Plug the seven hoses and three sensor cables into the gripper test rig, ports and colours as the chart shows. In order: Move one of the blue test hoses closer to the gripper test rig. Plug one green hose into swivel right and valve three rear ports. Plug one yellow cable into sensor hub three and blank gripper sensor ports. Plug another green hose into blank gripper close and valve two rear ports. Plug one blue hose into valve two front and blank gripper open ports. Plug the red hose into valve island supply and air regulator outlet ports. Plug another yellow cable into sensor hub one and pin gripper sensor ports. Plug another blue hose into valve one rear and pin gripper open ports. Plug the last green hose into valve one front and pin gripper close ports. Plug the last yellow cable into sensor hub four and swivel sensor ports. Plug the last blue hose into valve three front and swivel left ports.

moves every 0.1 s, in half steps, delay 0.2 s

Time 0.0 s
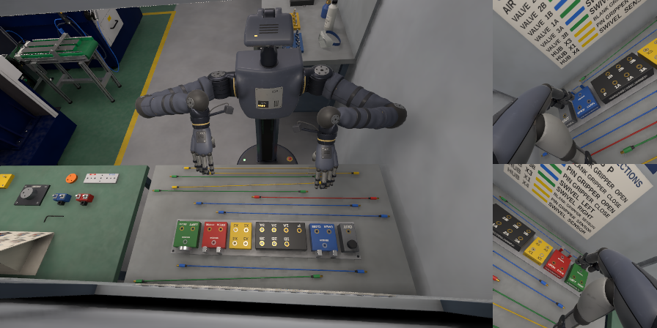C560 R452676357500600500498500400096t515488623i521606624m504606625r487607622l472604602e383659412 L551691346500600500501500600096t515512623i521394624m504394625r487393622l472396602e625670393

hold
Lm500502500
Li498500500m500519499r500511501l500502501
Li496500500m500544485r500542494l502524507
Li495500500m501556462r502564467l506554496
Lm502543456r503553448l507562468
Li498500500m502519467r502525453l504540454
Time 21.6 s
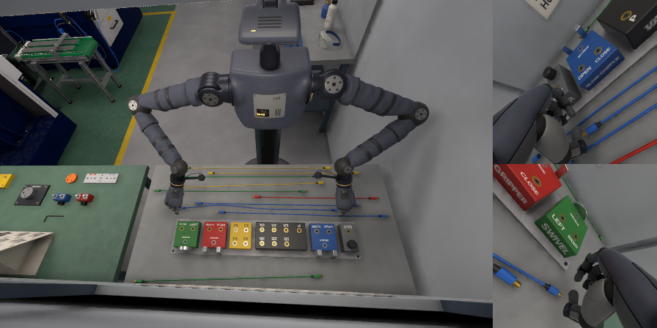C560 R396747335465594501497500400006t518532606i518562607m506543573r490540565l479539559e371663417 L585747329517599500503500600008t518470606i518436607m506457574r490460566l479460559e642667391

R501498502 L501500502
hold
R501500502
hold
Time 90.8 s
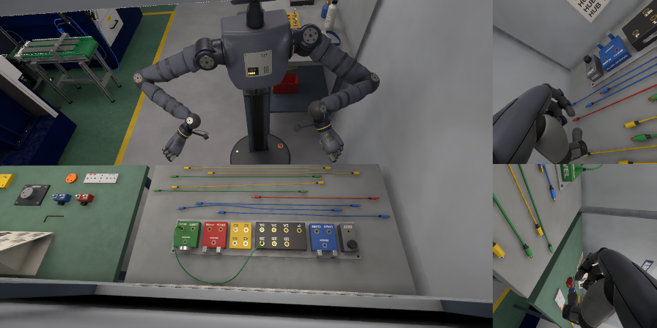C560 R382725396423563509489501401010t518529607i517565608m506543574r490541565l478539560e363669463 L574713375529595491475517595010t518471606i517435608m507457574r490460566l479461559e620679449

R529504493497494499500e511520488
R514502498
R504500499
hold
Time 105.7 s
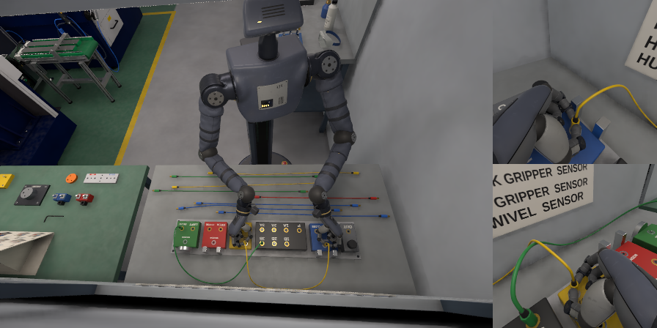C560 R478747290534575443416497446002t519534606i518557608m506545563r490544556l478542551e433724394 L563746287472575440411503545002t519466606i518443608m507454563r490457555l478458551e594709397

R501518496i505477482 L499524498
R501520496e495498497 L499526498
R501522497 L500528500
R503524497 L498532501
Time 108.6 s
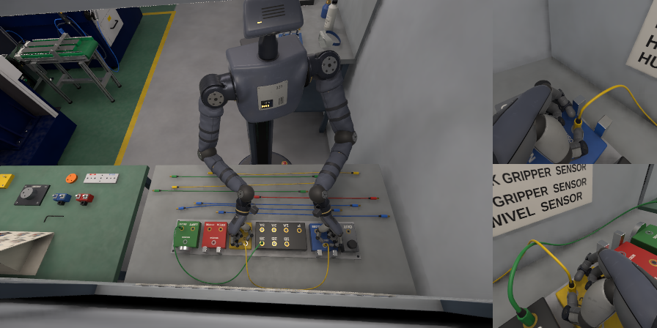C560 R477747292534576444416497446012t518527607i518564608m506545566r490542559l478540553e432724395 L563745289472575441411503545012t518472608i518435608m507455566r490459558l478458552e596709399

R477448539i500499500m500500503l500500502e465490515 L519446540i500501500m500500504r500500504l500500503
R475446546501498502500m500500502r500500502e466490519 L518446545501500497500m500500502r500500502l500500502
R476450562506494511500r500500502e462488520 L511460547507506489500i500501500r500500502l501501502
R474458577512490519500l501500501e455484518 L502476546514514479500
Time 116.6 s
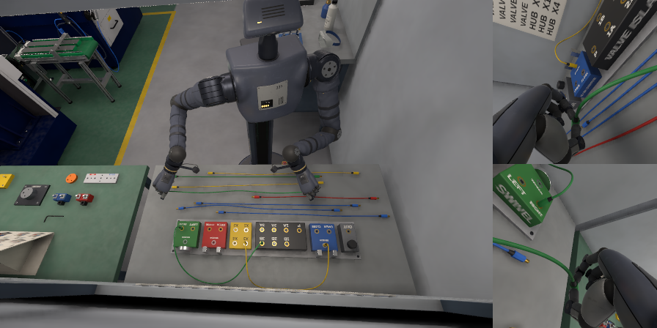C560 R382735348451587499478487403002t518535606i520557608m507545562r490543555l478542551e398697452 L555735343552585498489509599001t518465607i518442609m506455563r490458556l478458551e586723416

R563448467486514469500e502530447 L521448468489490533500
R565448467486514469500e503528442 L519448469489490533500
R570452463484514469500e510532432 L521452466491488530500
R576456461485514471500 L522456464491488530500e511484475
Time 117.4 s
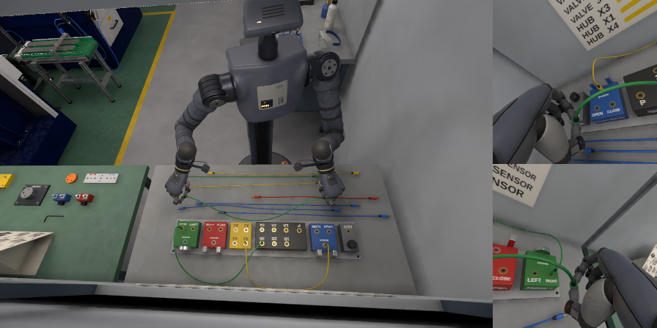C560 R414714332493598483449482416002t518535606i520557608m507545562r490543555l478542551e403711426 L562714327507599489467513593001t518465607i518442609m506455563r490458556l478458551e587718408

R593486456488512476500t502514493i502487491 L525486460491492526500e516488491
R593486456488512476500t502516491i503485490 L525486459491492524500
R594486458488510476500t502518490i504484489 L525486459491492524500
R594486458488510476500t502519488i504482487 L523486461493492523500
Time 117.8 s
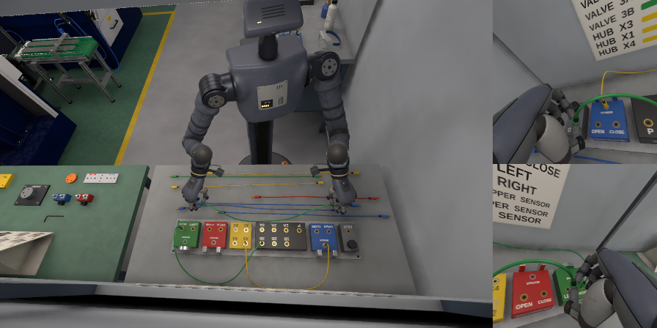C560 R436710322509596474439485422002t518534606i518557608m507545562r490543555l478542551e413718407 L567710318488598483458511590001t518465607i518442609m506455563r490458556l478458551e591716405

R594486458488510476500 L523486461493492523500
R594488458488510476500 L523488459491490526500e509490489
R594488458488510476500t502518490i504483489 L525488459491490526500e522484491
R594488458488510476500t501516491i503485490e573502464 L525488460493492523500e513486489
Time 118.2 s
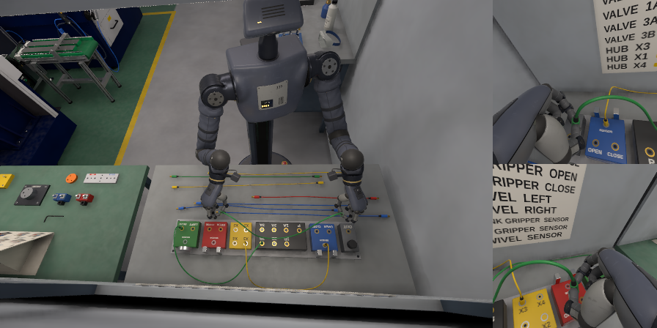C560 R460707311525589463429491430002t518534606i518557608m507545562r490543555l478542551e430723393 L572707307470592475450507586001t518465607i518442609m506455563r490458556l478458551e590715403

R593492456486514477500t500511494i502489493m500500499e555494462 L520494464493496523500
R589500455488520481500t500508495i502491494e541488458 L512500467492502521500
R573512460491526486500t500510495i502490494e540486460 L498512480494512514500
R558524465494530494500t500509495i502491494e550490473 L485524492496522508500
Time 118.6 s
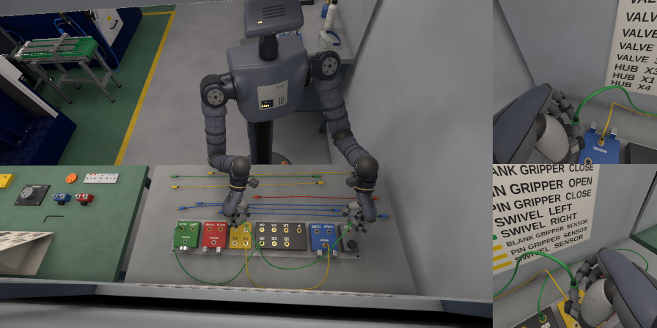C560 R481704300535580452421497438002t518534606i518558608m507545562r490543555l478542551e445724385 L576705298455583469445502584001t518465607i518442609m506455563r490458556l478458551e593712400

R543532470497532497500t501509496m500500501e556494486 L480532502497528503500
R534534475497532499500 L477534507499530503500
R529536478498532501500 L475538508498530501500
R526538481498532501500t500509496 L473540509498530501500
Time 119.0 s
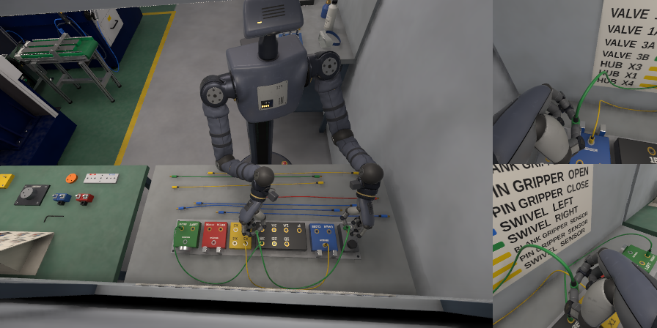C560 R493710292526577442409499458002t518534606i518557608m507545562r490543555l478542551e456721378 L572710297445580476461501592001t518465607i518442609m506455563r490458556l478458551e593712401

R525542488498532501500 L474544510498530501500
R526546496498532501500e538486488 L477550514498530501500
R525550505499532503500e521484479 L480556515499532503500
R521552512501532502500t501510495i502490494e518482477 L481560514499532503500
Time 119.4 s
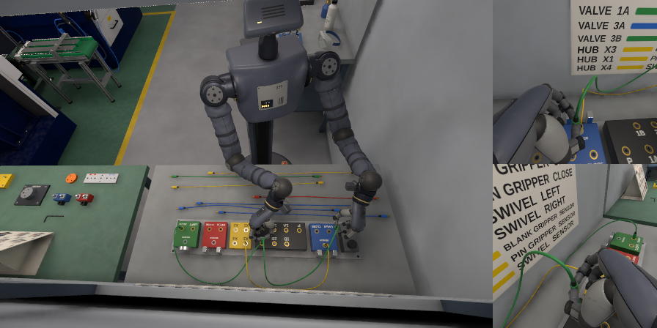C560 R498719288510576436402498482002t518534606i518557608m507545563r490543555l478542551e468719377 L566720299441580488483502599001t518465607i518442609m506455563r490458556l478458551e594713403

R519556515500532500500t501512494i503488493e521482481 L484564516498530501500
R518552515497530499500t501514493i503487492e522482483 L485560518498528501500
R510532512499518498500t501515492i501485490e513490489 L489538512500516500500
Rt503517490i498484488 L497512503500504500500
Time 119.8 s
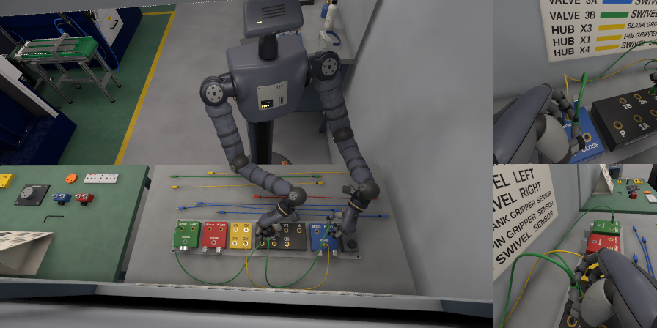C560 R502729290495575435400497504002t518534606i520557608m507545563r490543555l478542551e473715373 L563732303439579501504503600001t518465607i518442609m506455563r490458556l478458551e594714404

Rt503516491i502484489
Rt503512494i501488492m500500499
R500500500t503508496i501491494
R502500499501500502500
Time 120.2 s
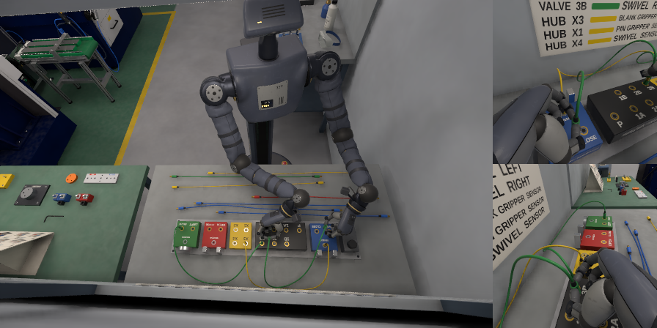C560 R503733292490575435401498512002t516535606i519557609m507545563r490543555l478542551e475714371 L561737304438579505512503599001t518465607i518442609m506455563r490458556l478458551e594714404

hold
Rm500500501
hold
hold
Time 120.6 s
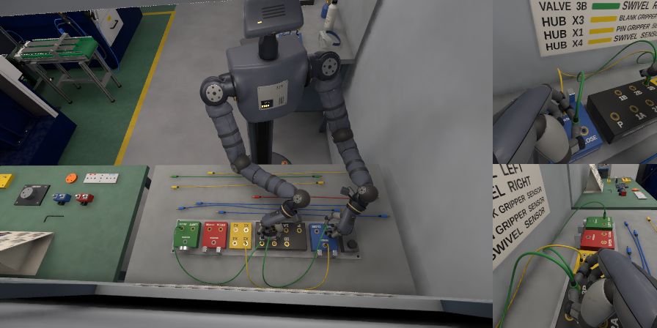C560 R503734292490575435401497512002t518534607i518557608m507545562r490543555l478542551e475714371 L562737304438579505512503599001t518465607i518442609m506455563r490458556l478458551e594714404

hold
R518518492e508488485 L480516496500502500500
R535534485e517476474 L464532493
R527534485t501510495i502491494e514480479 L473532494
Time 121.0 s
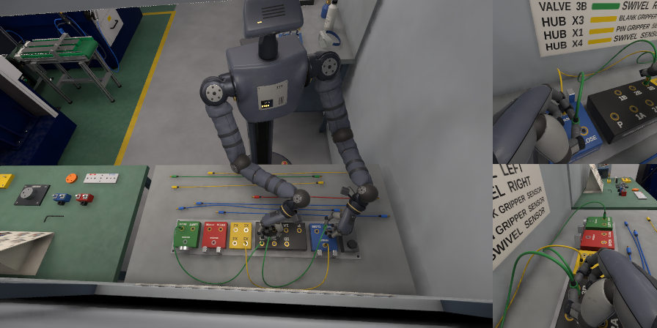C560 R504734291490575435401497512002t518534607i518557608m507545563r490543555l478542551e475714371 L561737304439579505512503599001t518465607i518442609m506455563r490458556l478458551e594714404

R510526493t501512494i503489493e505490490 L489524497
R504516501i502490493e498494494 L496518501
R501510502t500509496i500491495e496496493 L499510503
R499508503t501508496e496498493 L500508500
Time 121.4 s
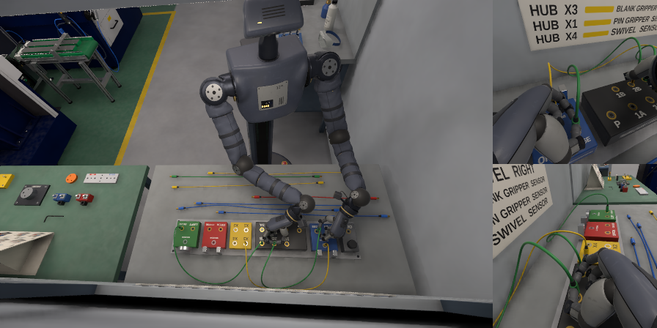C560 R508741289489575435401497512002t518535606i523557608m507545563r490543555l478542551e478710367 L556743303438579506513503599001t518465607i518442609m506455563r490458556l478458551e590715403

R500508500e494498494 L500510500
R500510500t501510495i502490494e496498493 L500512500
R500512500t501512494i503488493e496498495 L501514502e507500502
Rt501514493i503487491 Le509498501
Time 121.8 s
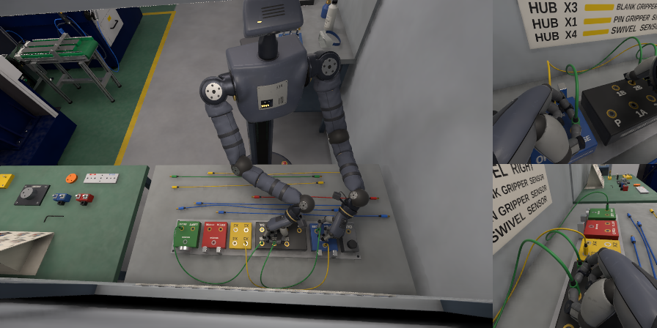C560 R509742289490575435401497512002t519534606i518558608m507545563r490543555l478542551e477709366 L556745303438579505512504599001t518465607i518442609m506455563r490458556l478458551e590715403

Rt500515492i501485490
R498506501t501517490i498485489
Rt503519489i502482487
hold
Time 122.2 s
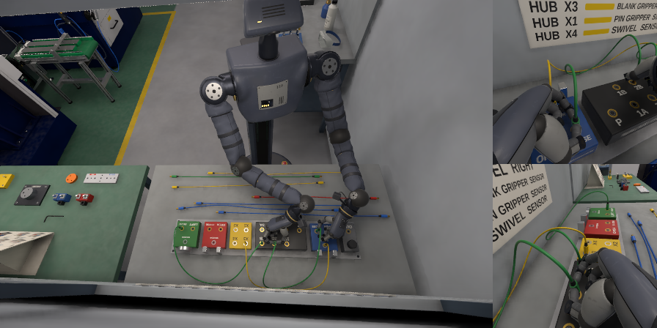C560 R509742289490575435401497512002t518535606i520557608m507545563r490543555l478542551e476709365 L556745303438579505512504599001t519465607i518442609m506455563r490458556l478458551e591715403

Ri504482488
Rt501519489
hold
R500506500
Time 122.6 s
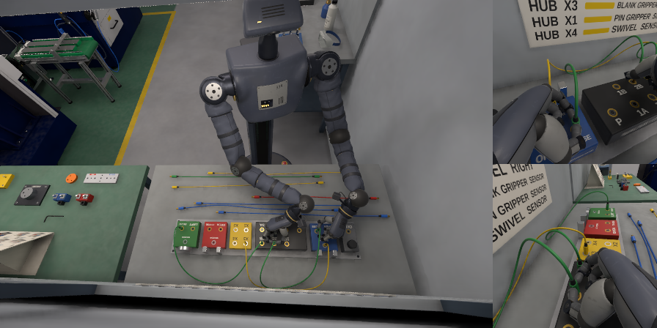C560 R508742289490575435401497512002t519534606i518557607m507545563r490543555l478542551e476709365 L556746303438579505512504599001t519465607i518442609m506455563r490458556l478458551e591715403

R502498499
R501492497e496492489
R501490496e495488483
R499494496t500515492i503486491m500500499e496490487
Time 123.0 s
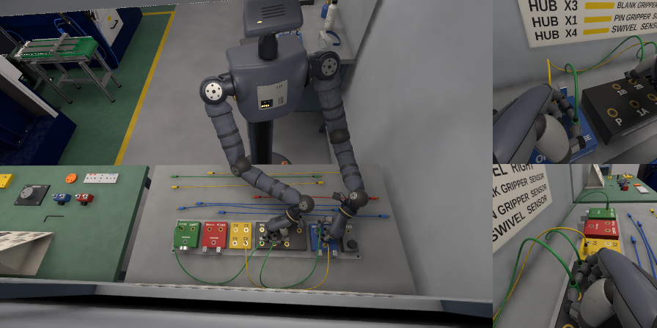C560 R508742289490575435401497512002t519534606i518557608m507545563r490543555l478542551e476709365 L556746303438579505512504599001t519465607i518442609m506455563r490458556l478458551e591715403

R501498496t499510495i502490494e497492490
Rt499509496i502491495e498494492
R499506498
R500510500m500500501
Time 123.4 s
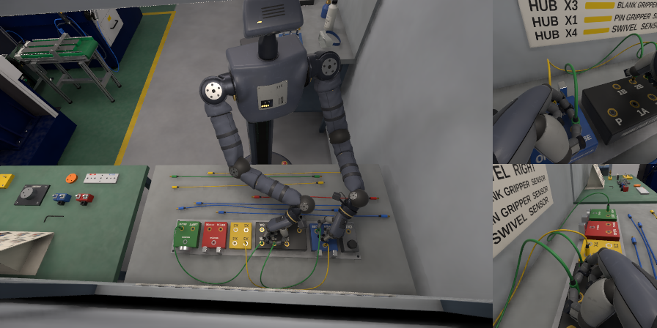C560 R509741288490575435401497512002t519534606i518557608m507545562r490543555l478542551e475707362 L556746303438579505512504599001t519465607i518442609m506455563r490458556l478458551e591715403

R500510500
R502506499
R500504500
Rt501510495i502490494
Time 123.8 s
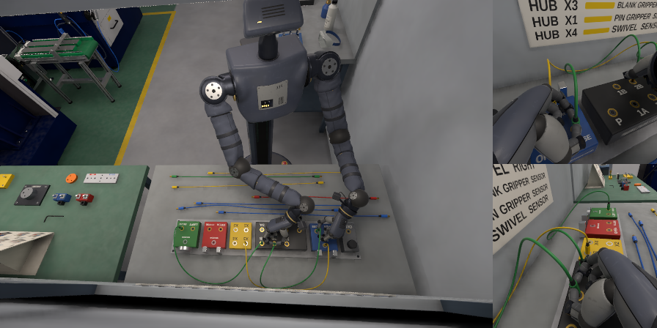C560 R509743288490575435401497512002t518534606i519557608m507545563r490543555l478542551e475707362 L556746303438579505512504599001t519465607i518442609m506455563r490458556l478458551e591715403

Rt501512494i502488493 Lt501480487r500499500
Rt501514492i502486491
Rt501517491i500485490
Rt502518489i500484488
